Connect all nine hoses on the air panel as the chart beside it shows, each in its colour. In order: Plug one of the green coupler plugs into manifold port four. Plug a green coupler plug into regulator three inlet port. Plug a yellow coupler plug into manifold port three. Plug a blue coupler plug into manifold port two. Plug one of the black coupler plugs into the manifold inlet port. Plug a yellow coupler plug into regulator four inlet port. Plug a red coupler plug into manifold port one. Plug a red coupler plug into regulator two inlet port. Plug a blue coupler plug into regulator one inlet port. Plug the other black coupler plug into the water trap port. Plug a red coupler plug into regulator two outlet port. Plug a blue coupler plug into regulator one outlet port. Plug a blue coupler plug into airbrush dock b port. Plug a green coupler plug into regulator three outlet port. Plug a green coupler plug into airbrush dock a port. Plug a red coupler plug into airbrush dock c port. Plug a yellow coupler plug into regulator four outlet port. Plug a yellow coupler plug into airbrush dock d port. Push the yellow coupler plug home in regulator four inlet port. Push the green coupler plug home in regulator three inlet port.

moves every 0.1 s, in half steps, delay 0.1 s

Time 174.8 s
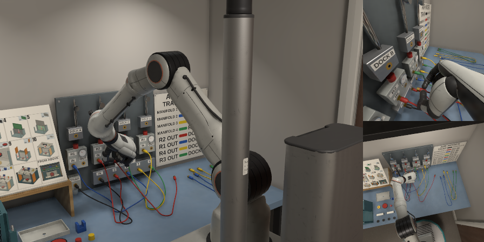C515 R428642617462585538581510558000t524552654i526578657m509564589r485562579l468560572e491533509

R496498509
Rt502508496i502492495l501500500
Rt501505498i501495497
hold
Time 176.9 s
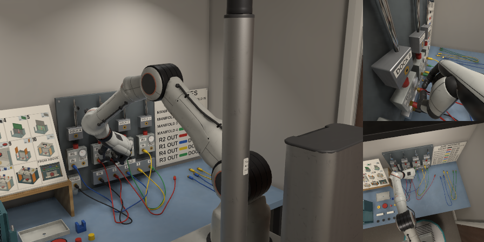C515 R423642624465586537583511554000t524552654i526579657m509564589r485562579l468560572e487540513

Rt502510496i502491495
Rt503513494i503488493m500500501l501499500
Rt504518491i504482490
R500496500i503482489
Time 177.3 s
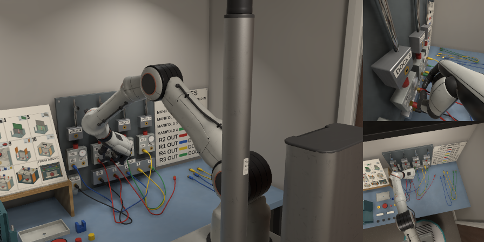C515 R423643624465586537583511554000t524552654i527579657m509564589r485562579l469559572e487540513

R500494500t504519490i504481489
R498494499
R497496503
R497496503
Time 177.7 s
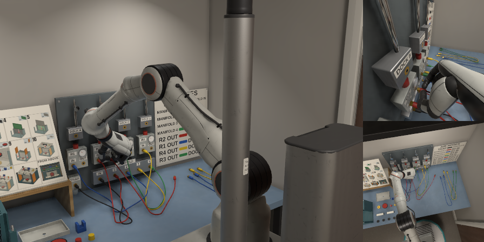C515 R423642624465586537583511554000t524552654i526579657m509564589r485562579l469559572e487540514

R496496505
R493496506
R492496507
R491494509
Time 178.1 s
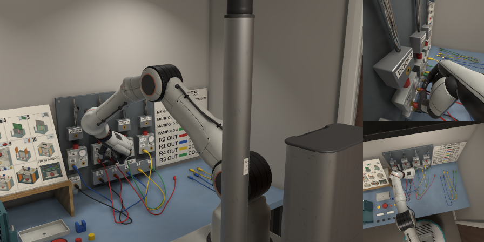C515 R423642625465586537583511554000t523553654i526579657m509564589r485562579l469559572e487541514

R491496511
R491496511
hold
R496494505
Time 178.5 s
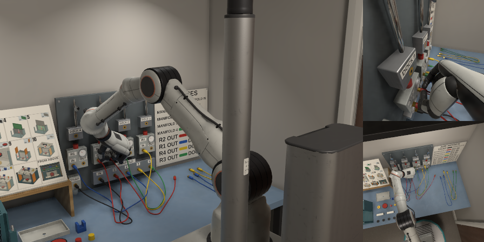C515 R422642626465586537583511554000t522553654i526579657m509564589r485562579l469559572e486542515

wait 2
R497494503
R500496500
R502496496
R502496495
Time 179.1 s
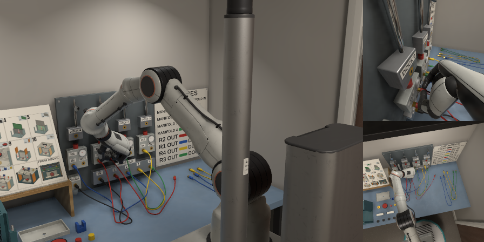C515 R422642626465586537583511554000t523553654i526579657m509564589r485562579l469559572e486542514

hold
hold
Rt504514493i503485491
Rt501505498i501495497
Rt500499500i500501500l500500501
